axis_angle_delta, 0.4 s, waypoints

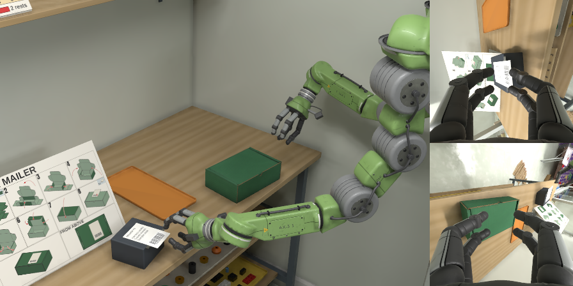R 523 -141 187, 21 63 -75, 3 76 65, 44, tips 18 -30 147, 18 30 147, -18 30 147, -18 -29 147. L 562 433 122, 87 -14 -47, -46 7 -88, 26, tips 18 21 146, 18 -21 147, -18 -21 146, -18 21 147. Base. Camera -203 1471 1091, 46 -75 -47, -84 -54 3

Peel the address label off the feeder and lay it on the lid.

right position: 0.0 0.0 0.0; gripper: 4.4; thumb: 0.0 0.0 0.1; index: 0.0 0.0 0.0; middle: 0.0 0.0 0.0; ring: 0.0 0.0 0.0
left position: 2.1 0.2 -3.9; rotation: -0.03 0.10 0.99 0.5; gripper: 2.6; thumb: 0.0 0.0 0.0; index: 0.0 0.0 0.0; middle: 0.0 0.0 0.0; ring: 0.0 0.0 0.0
base: 0.0 0.0 0.0
